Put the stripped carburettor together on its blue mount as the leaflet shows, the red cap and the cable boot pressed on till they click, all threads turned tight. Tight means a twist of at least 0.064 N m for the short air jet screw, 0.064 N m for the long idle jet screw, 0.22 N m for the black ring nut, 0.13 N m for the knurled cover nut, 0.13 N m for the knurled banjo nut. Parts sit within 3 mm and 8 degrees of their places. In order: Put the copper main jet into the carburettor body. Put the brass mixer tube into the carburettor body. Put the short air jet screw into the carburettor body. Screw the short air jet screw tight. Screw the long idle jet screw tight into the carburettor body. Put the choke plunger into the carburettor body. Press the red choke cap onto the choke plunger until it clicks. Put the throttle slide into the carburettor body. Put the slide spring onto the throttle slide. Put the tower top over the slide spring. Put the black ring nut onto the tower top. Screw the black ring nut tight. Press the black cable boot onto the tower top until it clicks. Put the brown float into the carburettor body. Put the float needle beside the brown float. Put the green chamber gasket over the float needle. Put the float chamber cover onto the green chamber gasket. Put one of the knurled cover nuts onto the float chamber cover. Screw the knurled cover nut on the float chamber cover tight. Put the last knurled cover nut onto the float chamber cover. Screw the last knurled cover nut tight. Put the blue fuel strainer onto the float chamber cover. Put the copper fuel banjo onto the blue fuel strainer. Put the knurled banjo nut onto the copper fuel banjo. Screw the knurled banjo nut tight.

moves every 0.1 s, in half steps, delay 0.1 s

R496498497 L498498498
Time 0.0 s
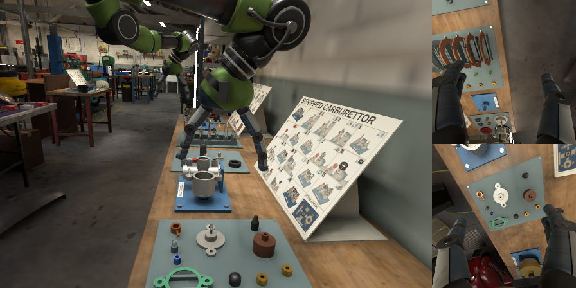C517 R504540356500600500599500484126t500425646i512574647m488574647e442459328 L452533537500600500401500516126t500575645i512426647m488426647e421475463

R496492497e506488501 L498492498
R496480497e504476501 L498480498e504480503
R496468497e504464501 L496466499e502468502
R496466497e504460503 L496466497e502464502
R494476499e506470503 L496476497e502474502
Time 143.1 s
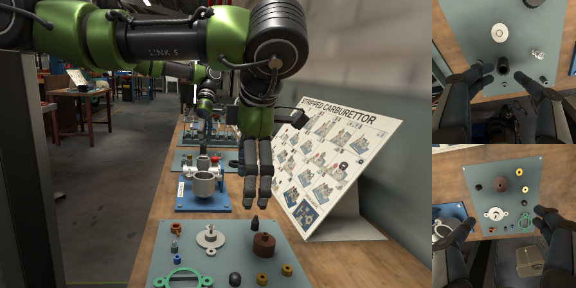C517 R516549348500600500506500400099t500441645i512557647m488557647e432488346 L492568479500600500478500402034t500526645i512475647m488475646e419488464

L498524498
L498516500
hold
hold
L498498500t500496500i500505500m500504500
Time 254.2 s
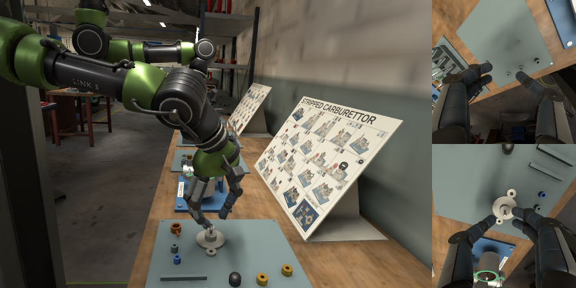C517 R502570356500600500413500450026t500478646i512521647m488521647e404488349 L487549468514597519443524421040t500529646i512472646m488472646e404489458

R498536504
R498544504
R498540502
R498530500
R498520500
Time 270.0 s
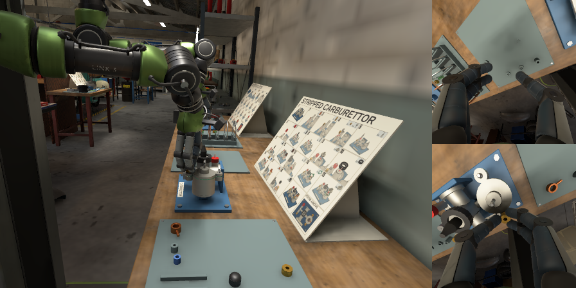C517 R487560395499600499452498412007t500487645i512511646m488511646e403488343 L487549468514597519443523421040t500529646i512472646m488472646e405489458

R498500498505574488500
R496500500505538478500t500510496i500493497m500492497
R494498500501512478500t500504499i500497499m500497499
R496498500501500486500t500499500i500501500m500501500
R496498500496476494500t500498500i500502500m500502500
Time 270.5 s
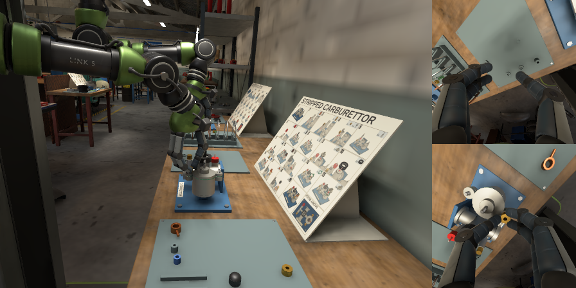C517 R487560395510600501427507432009t500486646i512512646m488512646e397487337 L487549468514597519443524421040t500529646i512472646m488472646e405489458

R498498500494446498500t500498499i500503500m500503500
R498500500492420500500t500498499m500503500
R498498502492404500500
R496498502490394499500
R498498502490390497500m500501500
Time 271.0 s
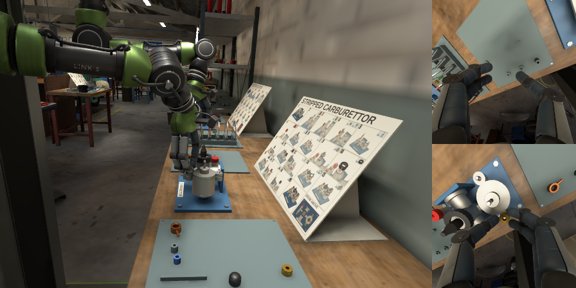C517 R486560395510599500478502403015t500483645i512515646m488515646e400487341 L488549468514597519443524421040t500529646i512472646m488472646e405489458

R498498502490390499500i500501500m500502500
R498498500490390499500
R498498500490404501500t500503501i500496501m500496501
R498500498494440502500
R498502498496474502500t500504500i500495500m500495500
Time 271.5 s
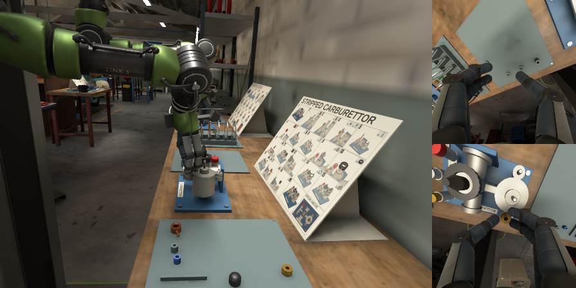C517 R486560395511599501551495414012t500485645i512513647m488514647e410489347 L488549468514597519443524421040t500529646i512472646m488472646e404489458

Rt500505500i500499499m500499499
R498502500500514500500t500502499i500497499m500497499
R498500500504550500500t500506498i500494498m500493498
R500500500508584500500t500510495i500490496m500489496
R500500500512604501500t500512495i500489496m500488496
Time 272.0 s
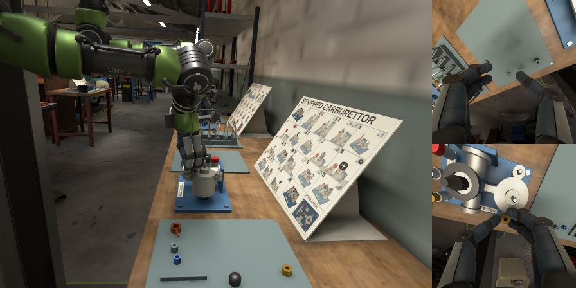C517 R486560395510599500530497405008t500487645i512511646m488512647e407489345 L487549468514597519443524421040t500529646i512472646m488472646e404489458

R500500500512610501500t500512495
R498498498512610499500i500491497
R498498498512608499500i500492497m500489496
R498500498510600499500
R498500500510592499500
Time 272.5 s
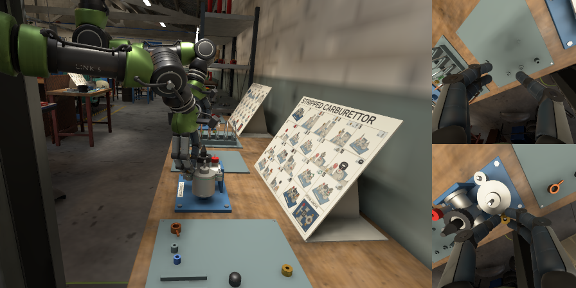C517 R487560395509600500449505414007t500487645i512510646m488511647e398487339 L487549468514597519443524421040t500529646i512472646m488472646e404489458

R498498500508564496500
hold
R498498502502510498500
Rt500511495i500494498m500491497
Rt500509496i500496498m500493497
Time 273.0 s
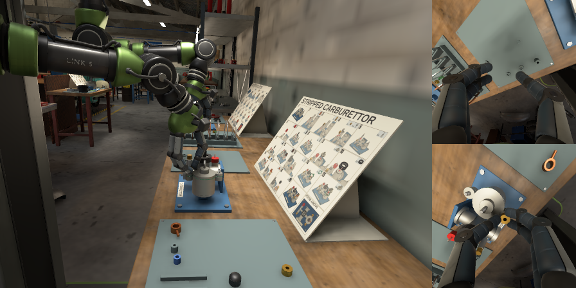C517 R487560395510599501427508432007t500487645i512510646m488512647e397486337 L488549468514597519443524421040t500529646i512472646m488472646e405489458

Rt500508497i500496499m500494498
R498498500t500503499i500498499m500497499
R498496500t500499500i500499500m500500499
R498496500498476500500t500498500i500501500m500501500
R496498500494446500500t500497500i500503500m500503500
R498498502492420500500t500497500i500504500m500503500
R498498502490404497500
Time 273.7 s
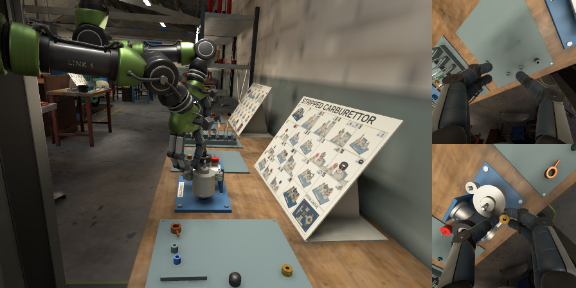C517 R486560394510600500448505415014t500483646i512513646m488515647e398487339 L487549468514597519443524421040t500529646i512472646m488472646e405489458

R498498502490394497500t500500499i500503500m500502500
R498498502490390499500t500501500
R498498502490390499500i500502500
R498498500490390499500
R498498500492404502500t500505500i500495500m500494500
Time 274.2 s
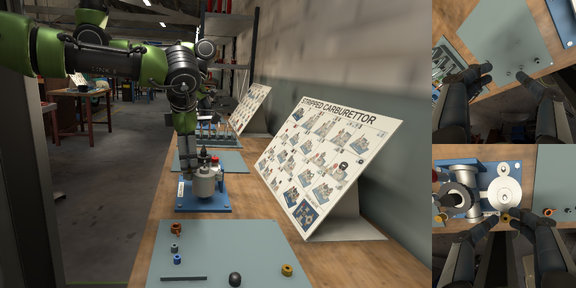C517 R486560395511599501530497405017t500483646i512516647m488517647e406488345 L488549468514597519443524421040t500529646i512472646m488472646e404489458

R498500498494440502500i500495500
R498502498t500505500i500495500m500497500
Ri500501500m500500499
R498502500500514500500t500505498i500497499m500495498
R498502500504550500500t500509496i500493497m500491497
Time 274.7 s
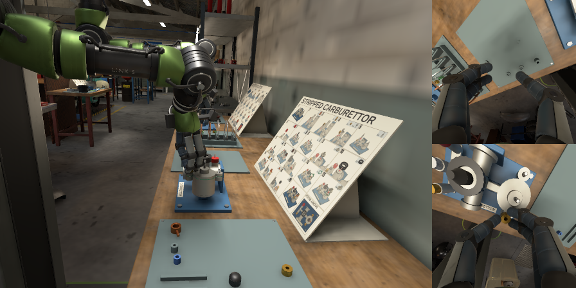C517 R486560395511599501552495415010t500487646i512514647m488514647e411489347 L487549468514597519443524421040t500529646i512472646m488472646e404489458

R500502498508584500500i500492497
R500500498510604501500t500509496i500491497m500490497
R500500498512610501500t500510495
R500500498512610499500t500512494i500491496m500490496
R500500498512608499500
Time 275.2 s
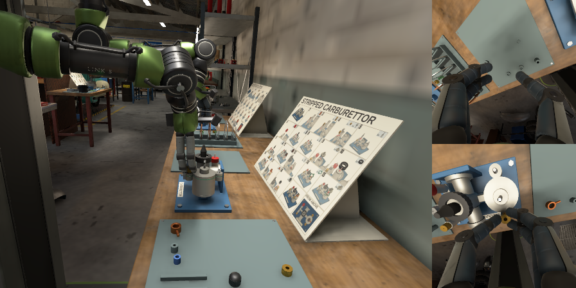C517 R486560395510600500479502402007t500487645i512511646m488511646e401488342 L487549468514597519443524421040t500529646i512472646m488472646e404489458

R498500498510598499500i500492497
R498498498510590499500m500492497
R498498500508564498500
R498498500504534498500t500511496i500494498m500493498
R498498500502512498500t500505498i500497499m500497499
